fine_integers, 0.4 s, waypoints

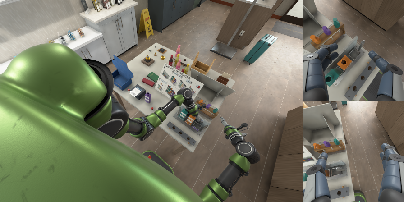R 595 -205 307, 76 -11 -64, -14 -99 -1, 126, tips 0 -75 146, 12 74 147, -12 74 147. L 575 -16 247, 43 -53 -73, -79 -62 -2, 75, tips 0 47 145, 12 -45 147, -12 -45 147. Base. Camera 86 42 1008, 39 34 -86, 65 -76 0
59508,-20493,30705,27918,-2028,13002,12610,0,-7485,14559,1152,7364,14674,-1151,7364,14674,57498,-1558,24718,23917,-11762,9606,7480,0,4666,14529,1151,-4523,14658,-1152,-4525,14672,0,0,0

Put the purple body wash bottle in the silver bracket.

59454,-20341,30772,27899,-2012,13003,12610,0,-7483,14560,1151,7360,14675,-1151,7360,14675,53164,14100,23436,26314,-7779,10656,7566,0,4695,14520,1151,-4587,14636,-1151,-4592,14651,0,14,1
